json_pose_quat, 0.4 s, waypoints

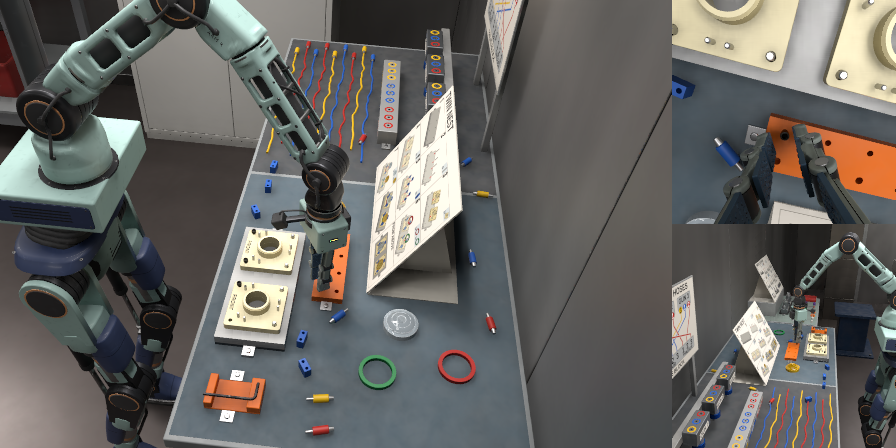R 522 -83 59, -1 0 -100, -49 87 0, 22. Base. Camera 589 -889 1001, -4 71 -70, 99 9 4
{"arm": {"position": [0.522, -0.083, 0.059], "rotation": [0.004, 0.256, -0.967, 0.000], "gripper": 0.022}, "base": [0.000, 0.000, 0.000]}

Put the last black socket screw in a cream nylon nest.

{"arm": {"position": [0.521, -0.082, 0.043]}}
